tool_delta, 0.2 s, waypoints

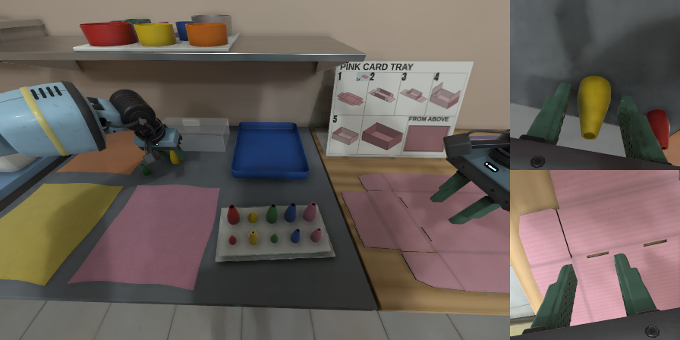R 375 279 185, -1 100 1, 2 -1 100, 38. L -275 367 445, 1 94 35, -100 1 0, 46. Base. Head 2 44. Camera 391, 0 70 72, 100 0 0

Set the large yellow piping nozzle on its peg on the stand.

R500500500500500500500 L500500500500500500497 B500500500
